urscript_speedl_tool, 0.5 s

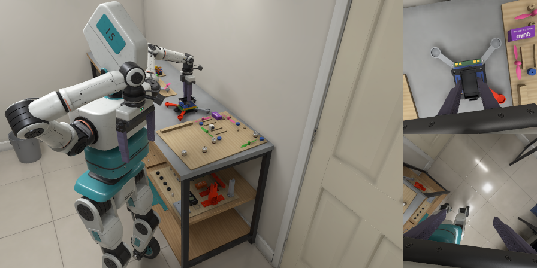R -187 617 864, 0 100 0, -46 0 -89, 128. L -61 927 1866, 0 100 0, 49 0 -87, 41. Base. Camera 1020, 2 54 84, 100 -3 0

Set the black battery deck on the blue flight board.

speedl(in_tool([0.000, 0.000, 0.000, 0.00, 0.00, 0.00]), a=5) # right
rq_move(0) # right
speedl(in_tool([0.000, 0.000, 0.032, 0.00, 0.00, 0.00]), a=5) # left
rq_move(193) # left
set_base([0.000, 0.000, 0.000])
